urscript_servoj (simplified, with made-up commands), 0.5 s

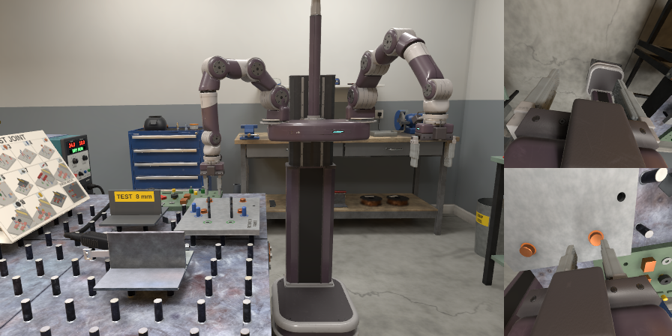R joints 61 44 33 104 -15 -3 -46, 212 -452 110, 1 0 -100, 0 -100 0, 43. L joints 12 36 23 78 0 44 -12, 510 283 279, 0 0 -100, 0 -100 0, 94. Torso joints 817. Base. Camera 1580 -249 481, -98 -3 -19, -3 100 -2
right: servoj([1.0594, 0.7714, 0.5762, 1.8237, -0.2545, -0.0438, -0.8097])
right: rq_move(139)
left: servoj([0.2099, 0.6215, 0.3934, 1.3595, 0.0019, 0.7684, -0.2113])
left: rq_move(0)
set_torso([0.817])
set_base([0.000, 0.000, 0.0000])

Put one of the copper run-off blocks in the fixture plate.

right: servoj([1.3921, 1.0780, 0.1231, 1.9329, -0.4538, -0.0074, -0.9509])
left: servoj([0.2095, 0.6255, 0.3921, 1.3554, 0.0008, 0.7700, -0.2101])
set_base([0.000, 0.000, -0.0001])
